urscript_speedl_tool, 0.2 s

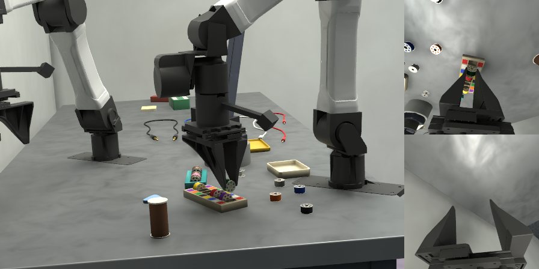R -366 216 1208, 0 100 0, 83 0 -55, 75. L 28 288 1080, -2 100 4, -85 0 -53, 20. Camera 1137, -1 19 98, 100 6 0

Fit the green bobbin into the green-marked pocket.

speedl(in_tool([0.000, 0.000, 0.000, 0.00, 0.00, 0.00]), a=5) # right
rq_move(0) # right
speedl(in_tool([-0.088, 0.008, -0.021, -0.03, -0.25, -0.01]), a=5) # left
rq_move(200) # left
